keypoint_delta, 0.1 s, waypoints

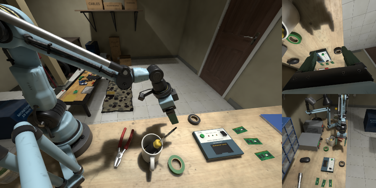R 136 349 296, 43 90 0, -2 1 100, 82. Camera 477, 0 63 77, 100 0 0

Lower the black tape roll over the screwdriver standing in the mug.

R533508508491505503491503503
